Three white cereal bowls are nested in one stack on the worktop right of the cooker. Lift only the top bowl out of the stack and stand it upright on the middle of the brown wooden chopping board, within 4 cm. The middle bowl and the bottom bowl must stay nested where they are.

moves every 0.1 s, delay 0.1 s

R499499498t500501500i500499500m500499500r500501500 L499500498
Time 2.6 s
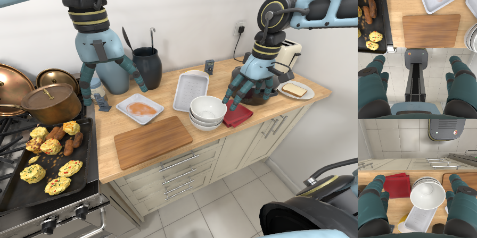C545 R552569346500600500409500459112t519434631i519566631m481566631r481434631e593501282 L460550329500600500591500541112t519566631i519434631m481434631r481566631e426509262

R500500497503497503500t500512500i500488500m500488500r500512500e512509498 L497500497
R500502495508493507500e528523491 L494500496
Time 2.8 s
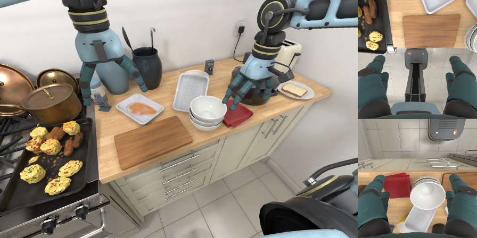C545 R552569346499600501409500458109t519438632i519563632m481563632r481437632e594502282 L460550329500600500591500541112t519566631i519434631m481434631r481566631e426509262

R500503493512489511500t500511499i500489499m500489499r500511499 L489499493
R499504492514486513500t500511499i500490499m500490499r500510499 L483499490
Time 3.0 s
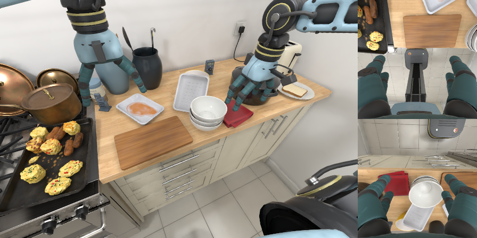C545 R553569346495600505411498455094t519445631i519556632m481556632r481444632e597504281 L459550329500600500591500541112t519566631i519434631m481434631r481566631e425509261

R497505492514485513500t500512500i500489500m500489500r500511500 L477499487
R495506493513484513500t500513500i500488500m500488500r500512500 L470499485
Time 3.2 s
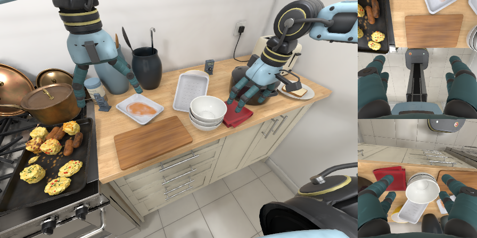C545 R552570345486598512415495447082t519452631i519550631m481550631r481450631e603509277 L456550327500600500591500541112t519566631i519434631m481434631r481566631e422508260

R495507495513484513500t500506500i500488500m500488500r500512500 L467499485
R495507496512483513500t500505500i500495500m500495500r500505500 L466500485
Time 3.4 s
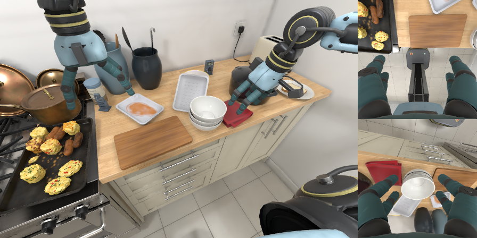C545 R551571344477596518421493439068t519459631i519543631m481543631r481457631e608514273 L451550325500600500591500541112t519566631i519434631m481434631r481566631e418508258

R495508497512483513500t500504500i500495500m500495500r500505500 L469500485
R495509497511482512500t500505500i500494500m500494500r500506500 L472499486
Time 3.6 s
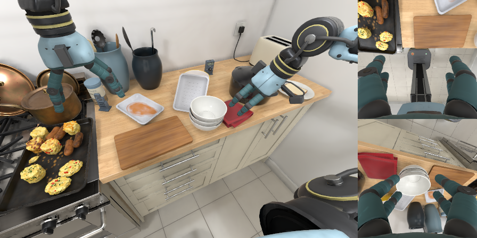C545 R550573344465591523430491429061t519462631i519539631m481539631r481461631e613521268 L445550322500600500591500541112t519566631i519434631m481434631r481566631e412508254

R494509499510481511500t500514498i500479497m500479497r500521497 L476499488
R492510500508479510500t500506499i500492499m500492499r500508499 L482499491
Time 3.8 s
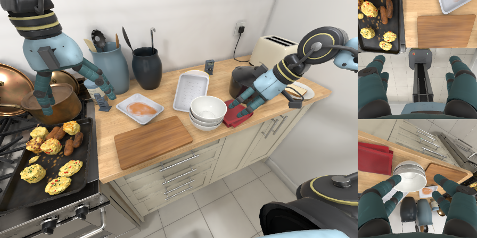C545 R549574344459588524437491423055t519465631i519536631m481536631r481464631e614522267 L441550321500600500591500541112t519566631i519434631m481434631r481566631e410508253

R490510503507478508500t500497500i500504500m500504500r500496500 L488500493
R488511505506477505500
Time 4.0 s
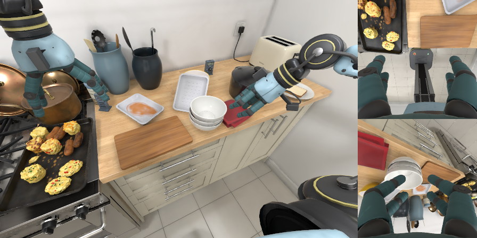C545 R548576344451584522447491415040t519471630i519527630m481527630r481473630e615526267 L438550320500600500591500541112t519566631i519434631m481434631r481566631e408508251

R487511506505477501500
R485510506504477497500
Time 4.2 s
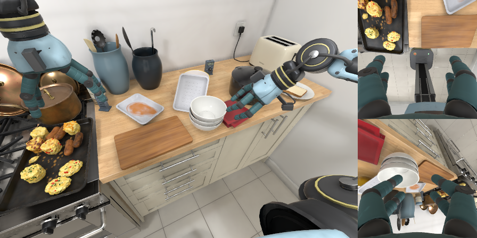C545 R546577345446582518459493409052t519465631i519534631m481534631r481466631e616529269 L438550319500600500591500541112t519566631i519434631m481434631r481566631e407509250

R484509507503478493500
R482507506504479489500
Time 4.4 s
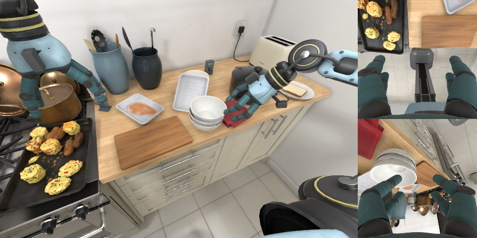C545 R543580347446583511475496403055t519465631i519536631m481536631r481464631e616535278 L437550319500600500591500541112t519566631i519434631m481434631r481566631e407508250

R482506505505482485500
R483505503507485482500
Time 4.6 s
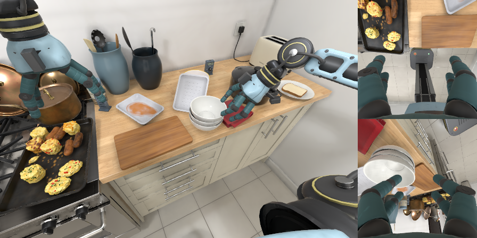C545 R540581347450586507484499401055t519465631i519536631m481536631r481464631e615537281 L437550319500600500591500541112t519566631i519434631m481434631r481566631e407508250

R485504501509489481500
R487503500510492480500
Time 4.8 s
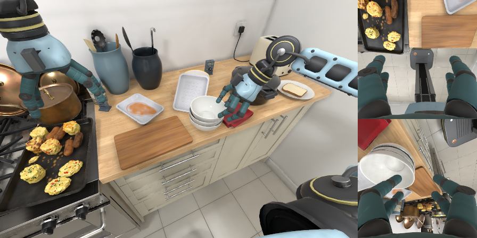C545 R538582348459591507493504400055t519465631i519536631m481536631r481464631e614543288 L438550319500600500591500541112t519566631i519434631m481434631r481566631e407508250

R488502498512494480500
R489502497512495479500
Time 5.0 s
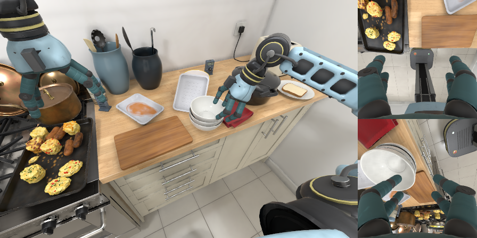C545 R536583348471595512500512401055t519465631i519536631m481536631r481464631e610553297 L438550319500600500591500541112t519566631i519434631m481434631r481566631e407508250

R489502496513496479500
R490501496513497479500e472522530
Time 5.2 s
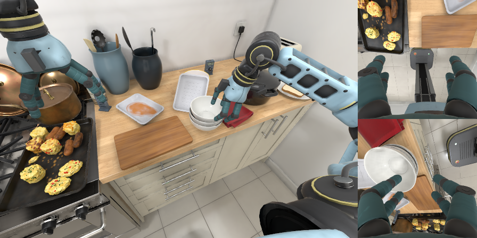C545 R534583348483597518505519402055t519465631i519536631m481536631r481464631e605558302 L438550319500600500591500541112t519566631i519434631m481434631r481566631e407508250

R492501496511498483500e478514522
R495500497
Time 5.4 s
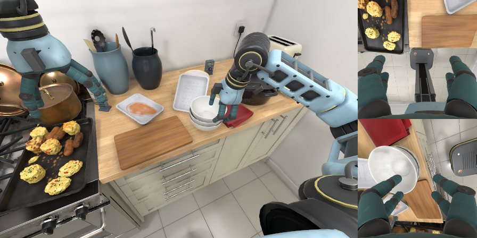C545 R533584348493597525509526404055t519465631i519536631m481536631r481464631e602561306 L438550319500600500591500541112t519566631i519434631m481434631r481566631e407508250

hold
hold
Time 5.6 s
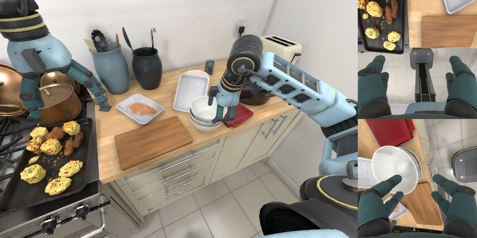C545 R533584348496596527510527404055t519465631i519536631m481536631r481464631e601561307 L438550319500600500591500541112t519566631i519434631m481434631r481566631e407509250

hold
hold
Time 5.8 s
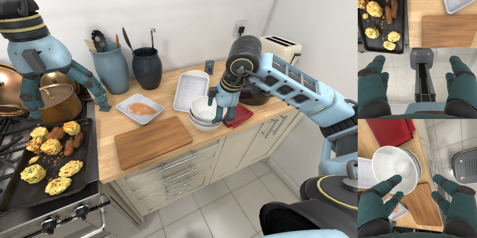C545 R533584348497596527510528404055t519465631i519536631m481536631r481464631e600562307 L438550319500600500591500541112t519566631i519434631m481434631r481566631e407509250

R499499499
hold
hold
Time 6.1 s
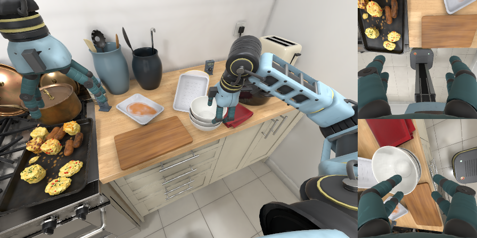C545 R533584348497596527510527404055t519465631i519536631m481536631r481464631e600562307 L438550319500600500591500541112t519566631i519434631m481434631r481566631e407509250

L499499497
hold
hold
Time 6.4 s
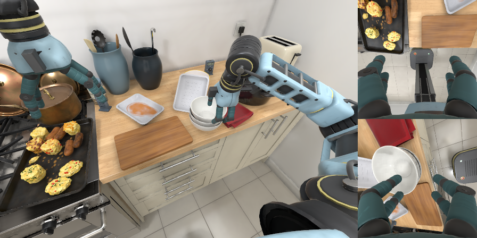C545 R533584348497596527510527404055t519465631i519536631m481536631r481464631e600562307 L438550319500600500591500541112t519566631i519434631m481434631r481566631e407508250

hold
R500506501t500505500i500495500m500495500r500505500 L499500498
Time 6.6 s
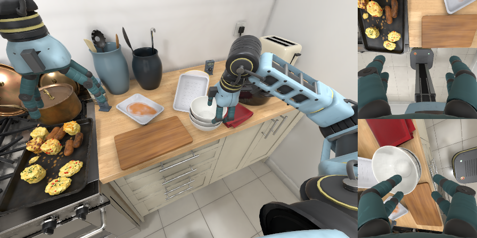C545 R533584348497596527510527404055t519465631i519536631m481536631r481464631e600562308 L438550319500600500591500541112t519566631i519434631m481434631r481566631e407508250

R500513503
R500521506t500505500i500495500m500495500r500505500
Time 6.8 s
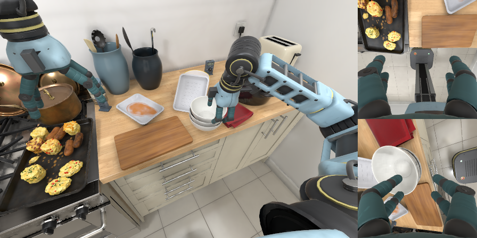C545 R533586348497596527510527404049t519468631i519533631m481533631r481467631e600562307 L437550319500600500591500541112t519566631i519434631m481434631r481566631e406509249

R500526507501500499500t500505500i500495500m500495500r500505500
R499528507t500504500i500495500m500495500r500505500
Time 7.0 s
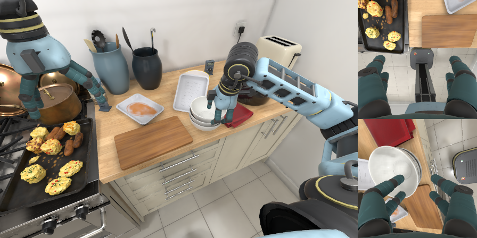C545 R533589349497596527510527404046t519470631i519531631m481531631r481469631e601562307 L437550319500600500591500541112t519566631i519434631m481434631r481566631e406509249

R499527506t500504500i500495500m500495500r500505500
R499522505t500504500i500495500m500495500r500505500
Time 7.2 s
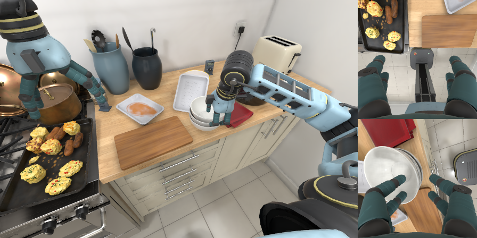C545 R533595351497596528510528404039t519473631i519528631m481528631r481472631e601564306 L437550319500600500591500541112t519566631i519434631m481434631r481566631e406508249

R500516503t500504500i500495500m500495500r500505500
R500509501t500504500i500495500m500495500r500505500
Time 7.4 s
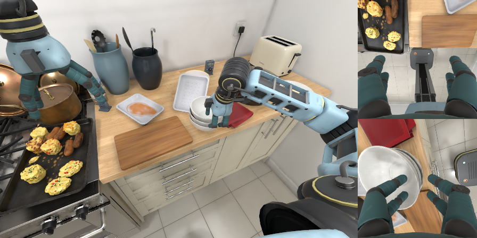C545 R533598352498596528510528404035t519475631i519526631m481526631r481474631e601564306 L437550319500600500591500541112t519566631i519434631m481434631r481566631e406508249

Rt500504500i500495500m500495500r500505500
Rt500504500i500495500m500495500r500505500
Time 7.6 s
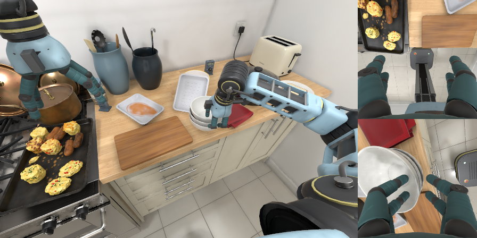C545 R533599352497596528510528405029t519477631i519523631m481523631r481477631e601564305 L437550319500600500591500541112t519566631i519434631m481434631r481566631e406508249

Rt500504500i500495500m500495500r500505500
Rt500504500i500495500m500495500r500505500
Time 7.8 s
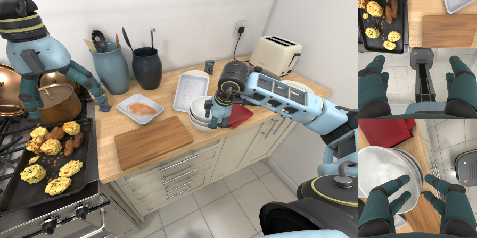C545 R533600352497596528510528405023t519480631i519519631m481519631r481481631e602564305 L437550319500600500591500541112t519566631i519434631m481434631r481566631e406509249

Rt500504500i500495500m500495500r500505500
Rt500504500i500495500m500495500r500505500
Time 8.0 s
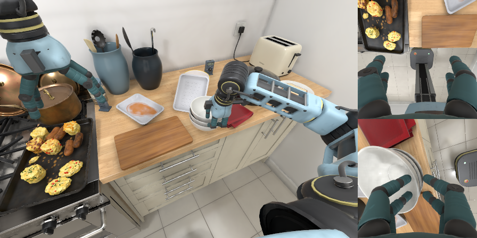C545 R533600352497596528510528405017t519483631i519516631m481516631r481483631e602564305 L437550319500600500591500541112t519566631i519434631m481434631r481566631e406508249

Rt500504500i500495500m500495500r500505500
R499498498t500504500i500495500m500495500r500505500
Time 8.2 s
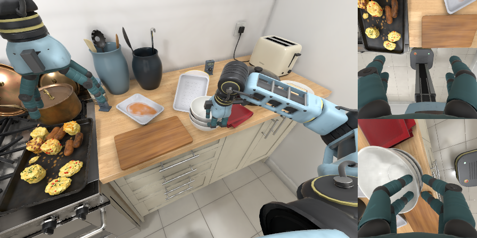C545 R533600352497596528510528405013t519485631i519514631m481514631r481486631e602564305 L437550319500600500591500541112t519566631i519434631m481434631r481566631e406508249

Rt500504500i500495500m500495500r500505500
Rt500504500i500495500m500495500r500505500
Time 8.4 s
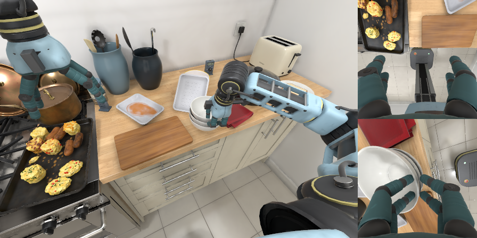C545 R533599352497596528510528405008t519487631i519512631m481512631r481488631e601564305 L437550319500600500591500541112t519566631i519434631m481434631r481566631e406509249

Rt500499500i500495500m500495500r500505500
Ri500495500m500495500r500501500
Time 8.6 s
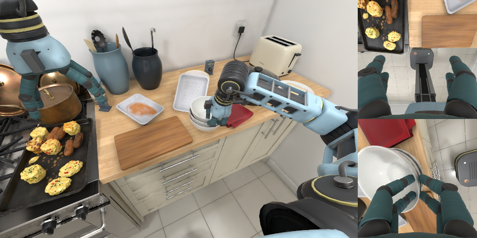C545 R533599352497596528510528405004t519489631i519509631m481509631r481490631e601564305 L437550319500600500591500541112t519566631i519434631m481434631r481566631e406508249

Rt500505498i500493497m500493497r500508496
Rt500517493i500478487m500478487r500524486
